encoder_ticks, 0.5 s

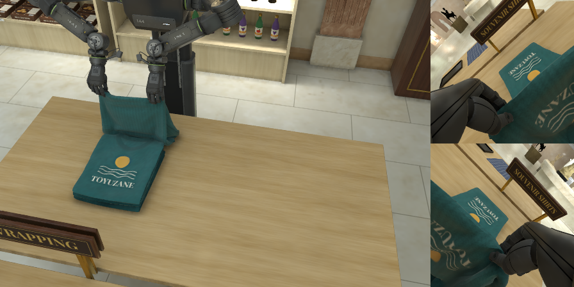R joints 113 36 -126 120 61 -58 92, 488 -111 1061, -11 -1 -99, 99 5 -11, 0, tips 23 38 102, 17 50 107, 5 40 104, -11 38 102, -24 40 92. L joints 113 32 -126 119 62 -61 99, 488 99 1062, -11 -1 -99, -99 -5 11, 0, tips 16 -35 103, 18 -49 106, 4 -46 105, -10 -42 101, -24 -41 92. Torso joints 836. Base. Camera 1639 565 2055, -69 -13 -71, -20 98 1
3329,2458,617,3411,2737,1383,3092,0,23,38,102,17,50,107,5,40,104,-11,38,102,-24,40,92,3335,2416,615,3401,2750,1353,3176,0,16,-35,103,18,-49,106,4,-46,105,-10,-42,101,-24,-41,92,836,0,0,2048

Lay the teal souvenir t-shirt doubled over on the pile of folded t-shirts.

3268,2424,613,3300,2720,1432,3054,0,18,65,86,16,25,95,4,34,100,-11,38,102,-24,39,92,3269,2391,614,3295,2727,1396,3135,0,17,-64,86,16,-26,96,4,-36,100,-10,-39,100,-24,-41,92,835,0,0,2048
